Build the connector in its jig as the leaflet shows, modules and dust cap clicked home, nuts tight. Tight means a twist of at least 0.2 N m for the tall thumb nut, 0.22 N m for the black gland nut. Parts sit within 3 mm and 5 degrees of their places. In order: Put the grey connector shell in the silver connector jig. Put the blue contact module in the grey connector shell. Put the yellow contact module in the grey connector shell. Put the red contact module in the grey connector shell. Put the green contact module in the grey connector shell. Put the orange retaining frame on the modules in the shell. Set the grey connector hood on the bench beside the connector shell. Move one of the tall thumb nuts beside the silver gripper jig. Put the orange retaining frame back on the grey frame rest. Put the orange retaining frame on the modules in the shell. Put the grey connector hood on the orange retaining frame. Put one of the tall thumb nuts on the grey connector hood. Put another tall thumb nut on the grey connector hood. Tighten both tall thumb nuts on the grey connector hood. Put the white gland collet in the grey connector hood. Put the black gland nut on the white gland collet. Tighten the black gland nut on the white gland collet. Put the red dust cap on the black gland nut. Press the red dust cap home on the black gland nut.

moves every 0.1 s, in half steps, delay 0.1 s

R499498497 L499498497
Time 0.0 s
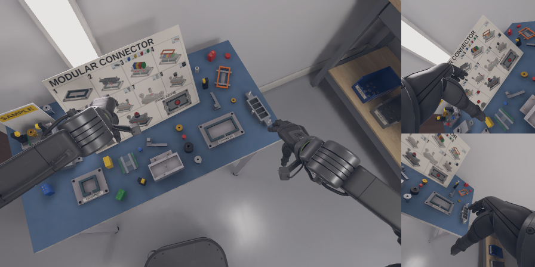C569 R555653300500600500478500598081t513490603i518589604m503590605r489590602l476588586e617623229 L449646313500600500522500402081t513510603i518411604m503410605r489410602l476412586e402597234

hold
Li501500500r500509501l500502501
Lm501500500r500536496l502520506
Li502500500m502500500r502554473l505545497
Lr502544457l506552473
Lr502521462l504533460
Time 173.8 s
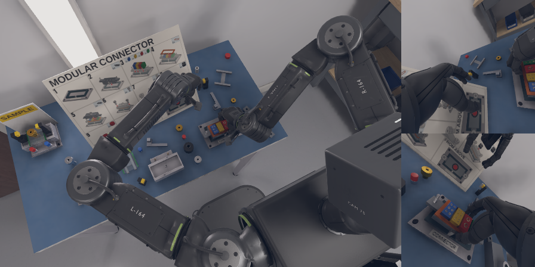C569 R528704336498600500457499590044t514510605i520568606m506567605r491536547l482535543e586616354 L498683354500600500454500411053t512494605i520428606m505428606r492466555l483467550e446639271

Rt500497500i500503500m500503500
Rt500493500i500506500m500506500r500499503l500499503
Rt499494500
Rm500504500r500498506l501498505
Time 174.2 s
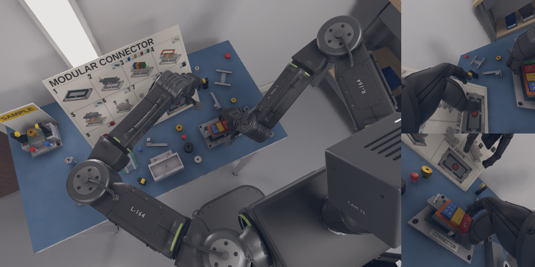C569 R528704336498600500457499590054t514506605i520573606m506572605r491535548l481535544e586616354 L498683354500600500454500411053t512494605i520428606m505428606r492466555l483467550e446639271

Rr500500503l500500503
R501496498r500500503
R501492498r500500502l500500501
R501484498l500500501
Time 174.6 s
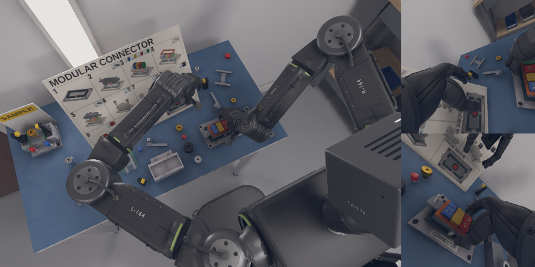C569 R528704336498600500457499590059t513503605i520575606m506575605r491535553l481534548e586616354 L498683354500600500454500411053t512494605i520428606m505428606r492466555l483467550e446639271

R503476499
R503470499r500500501l500500501e508474496
R503466499e508470494
R501470498
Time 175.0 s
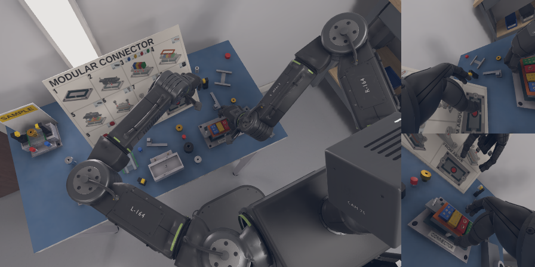C569 R528700336498600500457499590059t513503605i520575606m506575605r491534554l481534549e587613354 L498683354500600500454500411053t512494605i520428606m505428606r492466555l483467550e446639271

R501476498r500499501
R503484499
hold
R502496501l501499501
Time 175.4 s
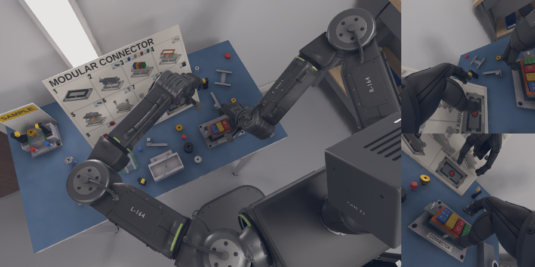C569 R528696336497600500457499590059t513503605i520575606m506575605r491534555l481534549e588610353 L498683354500600500454500411053t512494605i520428606m505428606r492466555l483467550e446639271

hold
hold
hold
R503480499502498501500t500502500i500498500m500497500
R503458499502496501500t500508500i500492500m500492500
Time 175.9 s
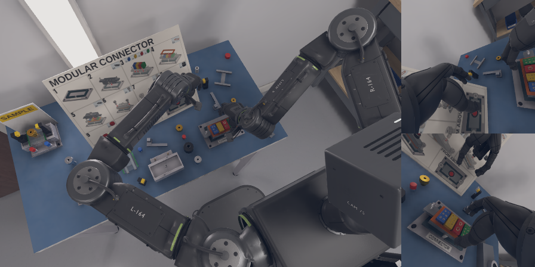C569 R528696336498600500457499590059t513503605i520575606m506575605r491533556l482533550e588609353 L498683354500600500454500411053t512494605i520428606m505428606r492466555l483467550e446639271

R501428498500488500500t500511500i500489500m500488500e535446490
R501408498500480500500t500511500i500489500m500489500e551432485
R501390498500470500500t500509500i500495500m500495500e568422478
R503380499501466498500t500503500i500496500m500497500
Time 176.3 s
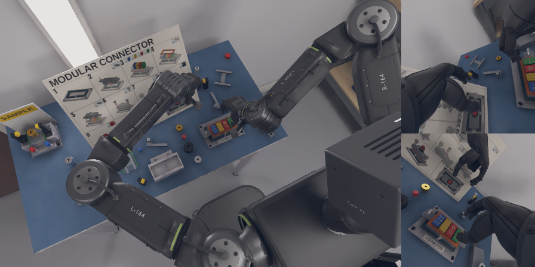C569 R528684336498600500450499587036t513514605i520563606m506563605r491533556l482533550e593602352 L498683354500600500454500411053t512494605i520428606m505428606r492466555l483467550e446639271

R503374499501462498500t500503500
R502374501501462498500t500503499i500496499m500497499
R499380516498462499500t500501500i500499500m500499500
R496390539498462499500e578476479
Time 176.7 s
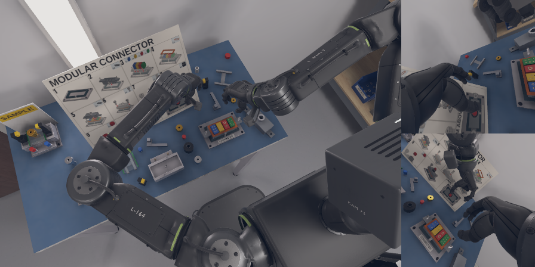C569 R528663336499600500433499574029t513518604i520559605m506560605r491533556l482533550e607590347 L498683354500600500454501411053t512494605i520428606m505428606r492466555l483467550e446639271

R492420569500462500500i500501500
R489450593501462498500i500501500
R489478606503466499500
R489492604503470499500
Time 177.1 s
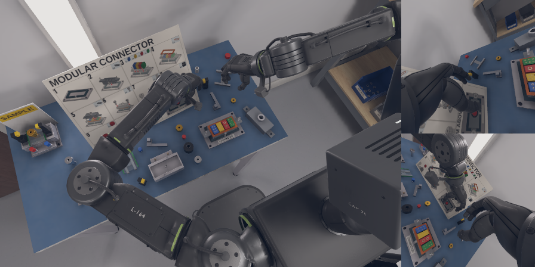C569 R527650348500600499418500557030t513518605i520560605m506560605r491533556l482533550e619589345 L498683354500600501454501411053t512494605i520428606m505428606r492466555l483467550e446639271

R492500590502476501500
R493504573502482501500
R495508555502488501500
R498510539e493514508
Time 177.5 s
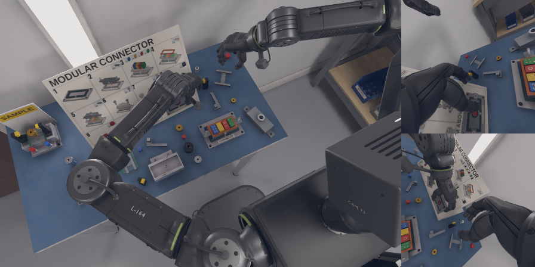C569 R525650363500600499411501545030t513518605i520561605m506560605r491533556l482533550e621596349 L498683354500600500454500411053t512494605i520428606m505428606r492466555l483467550e446639271

R499510523
hold
hold
hold
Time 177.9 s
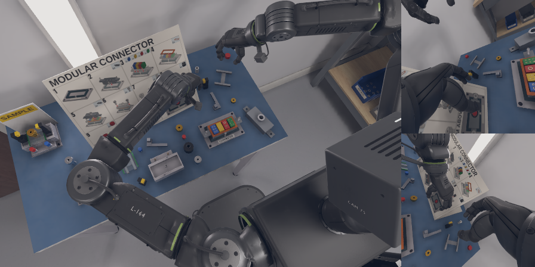C569 R524652368500600500410500544030t513518605i520561605m506560605r491533556l482533550e620598350 L498683354500600500454500411053t512494605i520428606m505428606r492466555l483467550e446639271

hold
hold
hold
R499498496
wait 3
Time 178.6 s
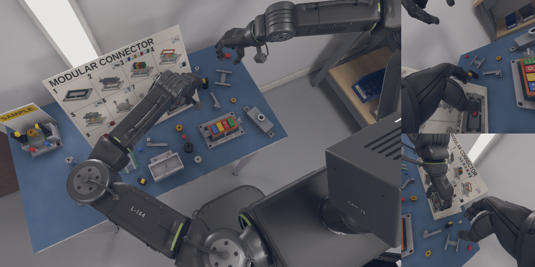C569 R524652367500600500410500544030t513518605i520561605m506560605r491533556l482533550e620597350 L498683354500600500454500411053t512494605i520428606m505428606r492466555l483467550e446639271

hold
L520492496500502500500
L543486491500504500500
L576486485500508500500
L603490481500514500500
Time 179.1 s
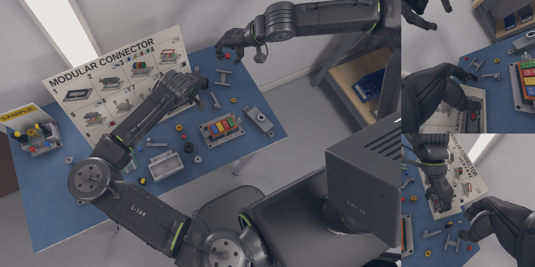C569 R524652367500600500410500544030t513518605i520561605m506560605r491533556l482533550e620597350 L502681353500600500453500412053t512494605i520428606m505428606r492466555l483467550e446639272

L623494477500520500500
L634496476500522500500
L639498474500524500500e550498567
R501498498 L639498474500524500500
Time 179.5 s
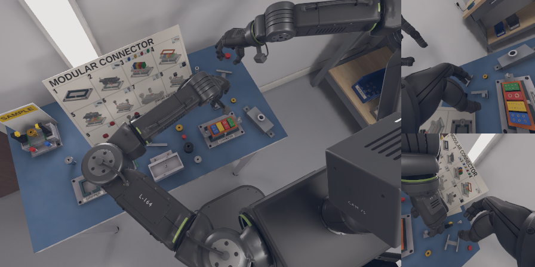C569 R524652367500600500410500544030t513518605i520561605m506560605r491533556l482533550e620597350 L522681350500600500444500417053t512494605i520428606m505428606r492466555l483467550e452639280

L639498474500524500500
L636502475500524500500
L632516476501524498500
L621532476501524498500
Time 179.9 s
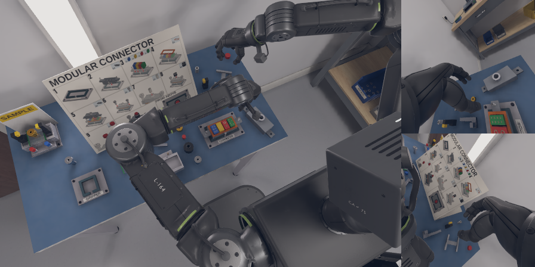C569 R524652367500600500410500544030t513518605i520561605m506560605r491533556l482533550e620597350 L546681346499600500432499426053t512494605i520428606m505428606r492466555l483467550e462639292

L590558481501520498500
L554576488501516498500
L523580493501510498500e518544502
L506574496501506498500
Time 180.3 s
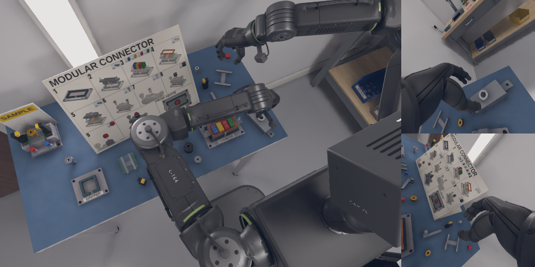C569 R524652367500600500410500544030t513518605i520561605m506560605r491533556l482533550e620597350 L561691344500600500424500435053t512494605i520428606m505428606r492466555l483467550e473645299

L501556496
L499540496
hold
hold
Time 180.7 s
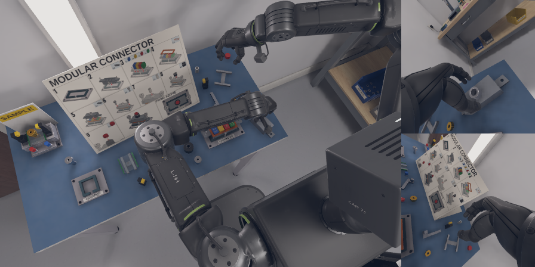C569 R524652367500600500410500544030t513518605i520561605m506560605r491533556l482533550e620597350 L561700343500600500423500436053t512494605i520428606m505428606r492466555l483467550e474651299

hold
L501500498
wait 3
L499508497
L499520497
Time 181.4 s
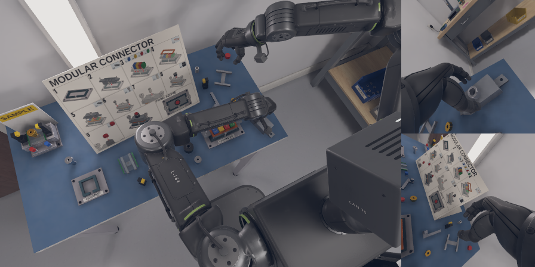C569 R524652367500600500410500544030t513518605i520561605m506560605r491533556l482533550e620597350 L561701343500600500423500436053t512494605i520428606m505428606r492466555l483467550e475652298

L497528497499500502500
L499532497
L499528497
L499524497t500497500i500502500m500503500
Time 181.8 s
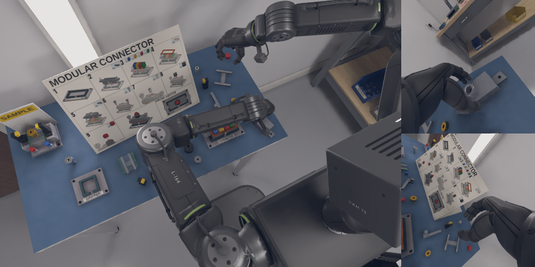C569 R524652367500600500410500544030t513518605i520561605m506560605r491533556l482533550e620597350 L561705343500600500423500436053t512494605i520428606m505428606r492466555l483467550e475654298

L499516497t500495500i500504500m500505500
L499510497m500505500
Lt500496500i500504500m500505500
L501502498t500496500i500505500m500501500
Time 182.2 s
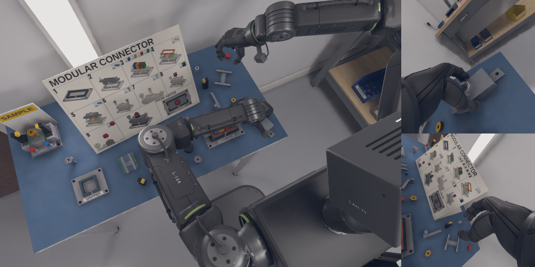C569 R524652367500600500410500544030t513518605i520561605m506560605r491533556l482533550e620597350 L561709343500600500423499436046t512490605i520431606m505432606r492466555l483467550e475656297

Lt500501500
Lt500497499i500502499m500503499
Lt501488498i499505499m500507498r500500498l500500498
Lt502479496i499508498m500510497
Lt502478496i499510499m500510498r500500497
Lt502478496i499511499m500511498l501500498
L499488497r500500498
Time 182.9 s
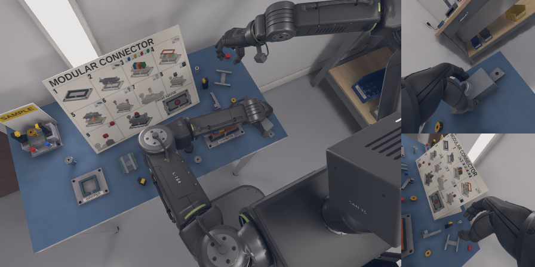C569 R524652367500600500410500544030t513518605i520561605m506560605r491533556l482533550e620597350 L561709343500600500423499436041t513488604i520434605m505434605r492467553l482467548e476656297

L499470497500498500500r500500498l501500498
L499450497500490500500i499511498r500500498l500500498
L499438497500476500500
L497434497500464500500r500500498l500500498
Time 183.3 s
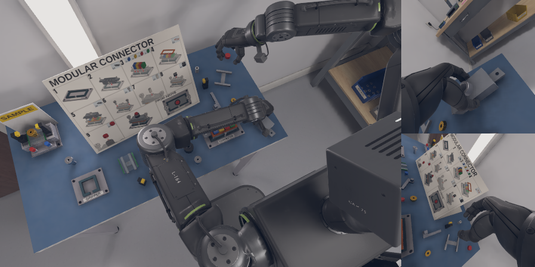C569 R524652367500600500410500544030t513518605i520561605m506560605r491533556l482533550e620597350 L561705344500600500424499434041t513488604i520435606m505435605r492467551l483467546e475654298

L495436496502456501500e499476508
L487444494502452501500
L478450491500452500500e492474504
L468458489500452500500r499499499l500499499e487462502
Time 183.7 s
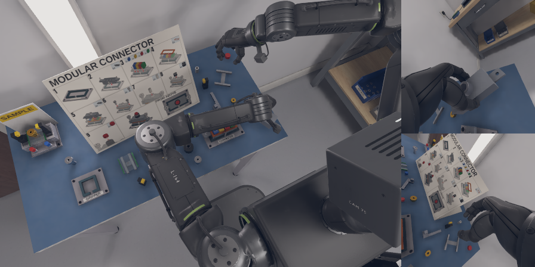C569 R524652367500600500410500544030t513518605i520561605m506560605r491533556l482533550e620597350 L560695343500600500442500419041t513488604i520435605m505435605r492467549l482467544e475651299

L458468488500454500500e480442502
L452478486500454500500e479434499
L449488483500454500500e480432498
L447492483500452500500r500499499l500499499e484432497
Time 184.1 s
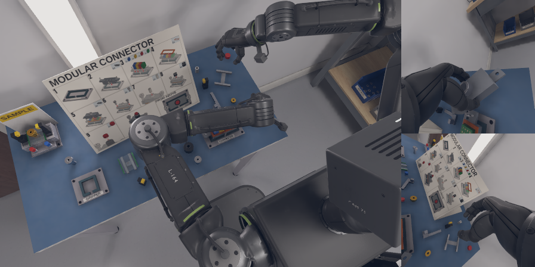C569 R524652367500600500410500544030t513518605i520561605m506560605r491533556l482533550e620598350 L553689342500600500466500406041t513488604i520435605m505435605r491466548l482466543e472643299

L447496483500452500500e488430498
L446496485499452502500e494430498
L446498485499452502500e501426498
L446498485499454502500m499511497r500499500e503430497
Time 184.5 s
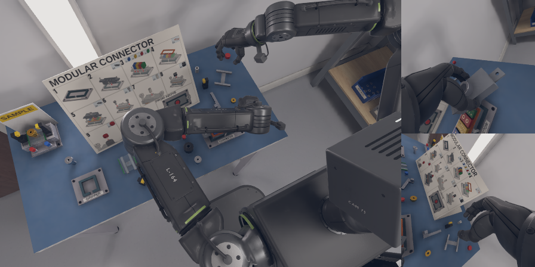C569 R524652367500600500410500544030t513518605i520561605m506560605r491533556l482533550e620598350 L544689339501600500494500400041t513488604i520435605m505435605r492465547l482465543e470631299

L444498484500454500500e504430495
L444498484500452500500e508430494
L444500484500452500500e512436495
L446506485499458502500e513440494
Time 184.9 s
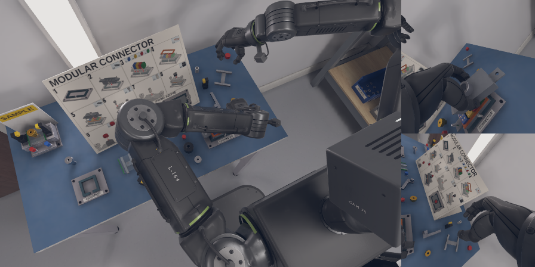C569 R524652367500600500410500544030t513518605i520561605m506560605r491533556l482533550e620597350 L535689337501600500522500402041t513488604i520435605m505435605r492464547l482465543e470619298

L450512486499468502500e509450492
L460518487499480502500e508464494
L478520491e510480501
L491516495t501478495m500511497r500499500e511488504
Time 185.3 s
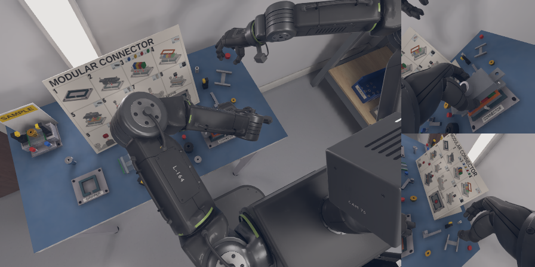C569 R524652367500600500410500544030t513518605i520561605m506560605r491533556l482533550e620598350 L527691335500600501541500409041t513488604i520435605m505435605r492464547l482465543e472611297

hold
hold
hold
hold
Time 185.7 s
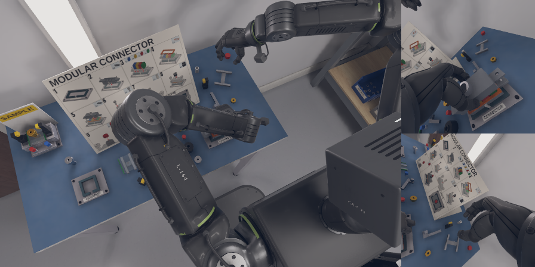C569 R524652367500600500410500544030t513518605i520561605m506560605r491533556l482533550e620598350 L525693334500600500543500410041t512488604i520435605m505435605r492464547l482465543e473609297

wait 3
L499500497498500499500
L496502499
L496504499
L497506497
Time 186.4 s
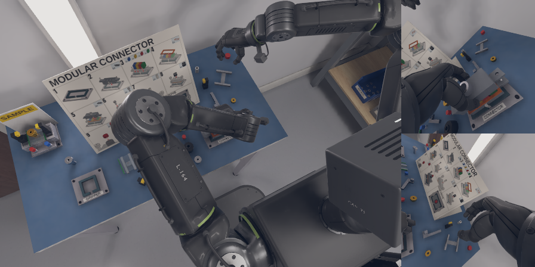C569 R524652367500600500410500544030t513518605i520561605m506560605r491533556l482533550e620598350 L525694334500600499543499410041t512488604i520435605m505435605r492464547l482465543e473609297

L499508497
L499508497
L501508498
L501506496
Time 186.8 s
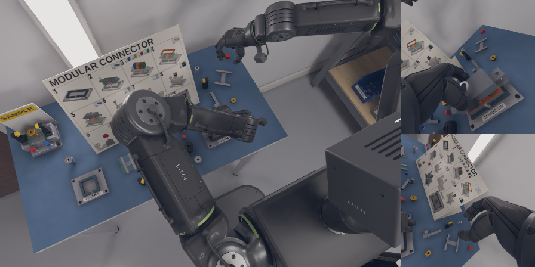C569 R524652367500600500410500544030t513518605i520561605m506560605r491533556l482533550e620598350 L525695334500600499543499410041t512488604i520435605m505435605r492464547l482465543e473611297

L501504496
hold
Lt500478496
hold
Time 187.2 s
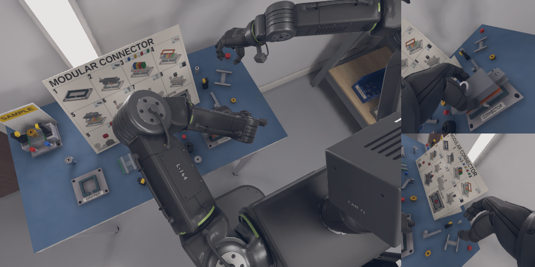C569 R524652367500600500410500544030t513518605i520561605m506560605r491533556l482533550e620598350 L525696334500600499543499410041t512488604i520435605m505435605r492464547l482465543e473611298

hold
L499502497
L499508497
L499512497
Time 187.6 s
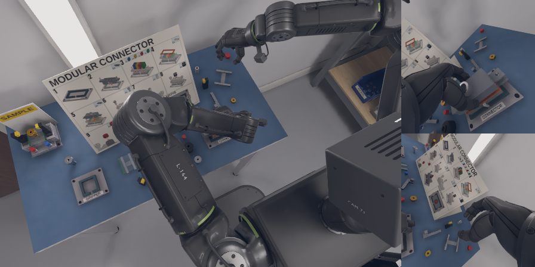C569 R524652367500600500410500544030t513518605i520561605m506560605r491533556l482533550e620598350 L525697334500600499543499410041t512488604i520435605m505435605r492464547l482465543e473612298

L501512498
L501510498
L501510498
hold
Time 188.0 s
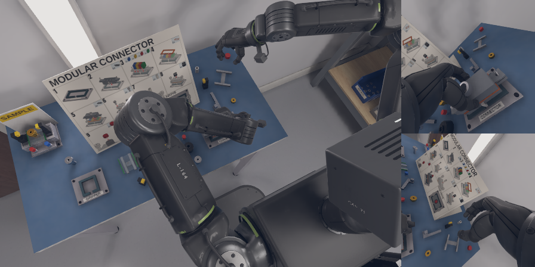C569 R524652367500600500410500544030t513518605i520561605m506560605r491533556l482533550e620598350 L525699334500600499543499410041t511488604i520435605m505435605r492464547l482465543e473613298

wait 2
Lt501488499i500505500m500506499
Lt500501500i500501500m500501500
Li500499500m500499500
Lt500501500i500498500m500498500
L499500496t500501500i500498500m500498500
Lt500502500i500497500m500497500
Lt500504500i500495500m500495500r500502502l500500502
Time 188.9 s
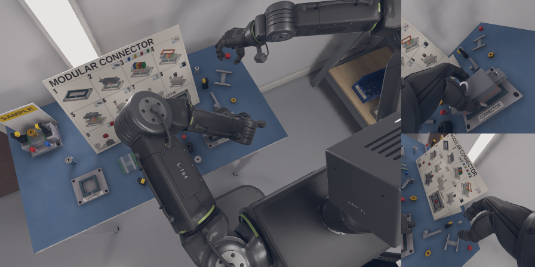C569 R524652367500600500410500544030t513518605i520561605m506560605r491533556l482533550e620598350 L525699334500600499543499410046t511491605i520433606m505432606r492464547l482465543e473614299

Lt501503500r500501502l500501503
Lr500502505l501502505
Lt501500500r500500504l500501503
Lr500501503l500500503
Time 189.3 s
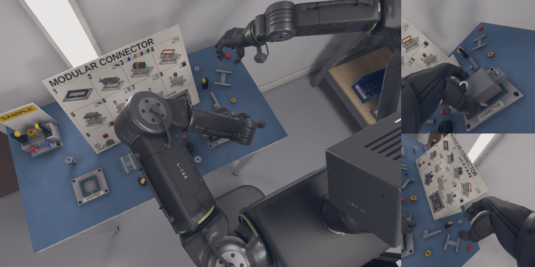C569 R524652367500600500410500544030t513518605i520561605m506560605r491533556l482533550e620598350 L525700334500600499543499410053t512494605i520428606m505428606r492466551l482467546e473614298

Lr500500502l500500502
hold
Lr500500502l500500501
Ll500500501
hold
L501486498r500500501
L501464498
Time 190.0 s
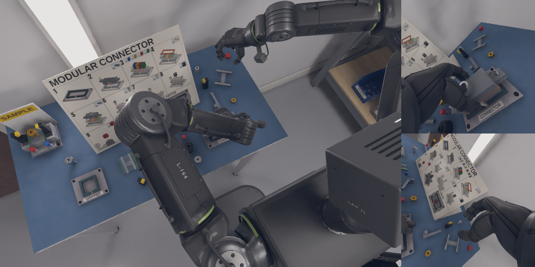C569 R524652367500600500410500544030t513518605i520561605m506560605r491533556l482533550e620598350 L525700334500600499543499410053t512494605i520428606m505428606r492466555l482467549e473614298

L497442497e494454481
L489428494500502500500e497428472
R498494487 L468428489500506500500e482418452
R493488470500498500500 L435436481500510500500
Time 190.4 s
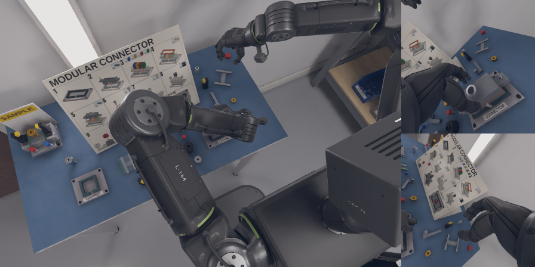C569 R524652367500600500410500544030t513518605i520561605m506560605r491533556l482533550e620598350 L524692334500600500542500409053t512494605i520428606m505428606r492466555l482467550e472607296

R482486446500494500500 L404454473500514500500
R472488417500490500500 L383474466500518500500e390498380
R465494396500484500500 L373490465500520500500t500495500i500505500m500506500e378534364
R461498380500478500500 L371498464500522500500t500489500i500510500m500511500e378568346
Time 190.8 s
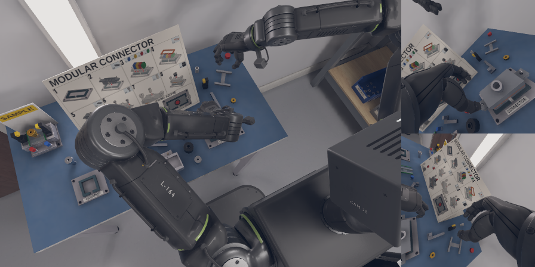C569 R522650360500600500409500541030t513518605i520561605m506560605r491533556l482533550e618595349 L511683331500600500535500406053t512494605i520428606m505428606r492466555l482467550e460599281

R459498373500474500500 L371500464500522500500t500497500i500501500m500502500e392590334
R460500371500472500500 L371500464499522502500t501489499i499504500m500504499r500500499l501500499e415594329
R462500372498470499500 L369500463499522502500t500498500i500504500m500504500r500501500l501500501e445580335
R462500372498470499500 L369500463501522503500t500496500e469568345
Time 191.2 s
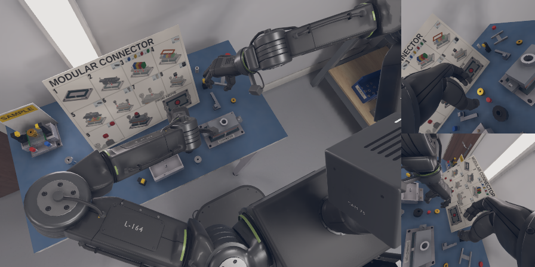C569 R515650340500600501404500529030t513518605i520561605m506560605r491533556l482533550e610591348 L489683325501600500522499403040t513486605i520433606m505434606r492466555l482467549e441612254

R462500372498472499500 L371500464501522503500t500499500i500502500m500501500r500500501l500500501e486560363
R464502372500472500500 L370498466501522503500t501489498i499506499m500505498r500499499l500500499
R467520382500472500500 L370498466499522502500t500498499i500503499m500502499r500499500l500500499
R470548398497472501500 L371500464500522500500t500501500i500501500m501500500l500501500
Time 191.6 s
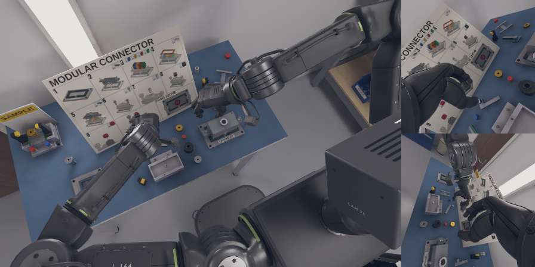C569 R508650318500600501401500512030t513518605i520561605m506560605r491533556l482533550e598587344 L466683319500600500510500400029t513481604i520439606m505439605r492466555l482467550e437623229

R480582426497472501500e429530500 L372498467500522500500m500498501r500500501l500500501
R491608457497472501500e441550512 L372498467499522502500
R499622483499472502500e453566522 L374498467501524503500i500499500
R504626495499472502500 L374498467501524503500
